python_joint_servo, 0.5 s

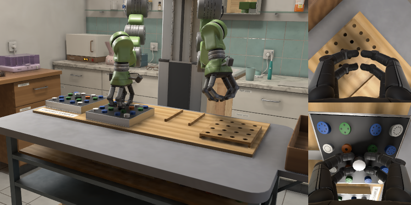R joints -24 31 12 69 121 146 142, 560 21 55, 0 0 -100, 100 7 0, 20, tips 19 -18 131, 18 18 130, -18 17 131, -18 -17 130. L joints 22 -6 57 72 125 129 -116, 530 420 128, 27 27 -93, 72 -70 0, 2, tips 18 9 130, 18 -9 130, -18 -10 131, -18 9 131. Torso joints 703. Base. Camera 1613 719 390, -86 -45 -24, -47 88 3
right.servo_j([-0.427, 0.544, 0.213, 1.196, 2.120, 2.546, 2.480])
right.gripper.move(0.020)
right.move_thumb(0.019, -0.018, 0.131)
right.move_index(0.018, 0.018, 0.130)
right.move_middle(-0.018, 0.017, 0.131)
right.move_ring(-0.018, -0.017, 0.130)
left.servo_j([0.384, -0.103, 0.994, 1.263, 2.183, 2.245, -2.021])
left.gripper.move(0.002)
left.move_thumb(0.018, 0.009, 0.130)
left.move_index(0.018, -0.009, 0.130)
left.move_middle(-0.018, -0.010, 0.131)
left.move_ring(-0.018, 0.009, 0.131)
torso.move(0.703)
base.move(0.000, 0.000, 0.000)

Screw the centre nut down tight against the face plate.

right.servo_j([-0.426, 0.524, 0.248, 1.183, 2.113, 2.554, 2.287])
right.gripper.move(0.021)
right.move_thumb(0.019, -0.019, 0.131)
right.move_index(0.018, 0.019, 0.130)
right.move_middle(-0.018, 0.018, 0.131)
right.move_ring(-0.018, -0.018, 0.130)
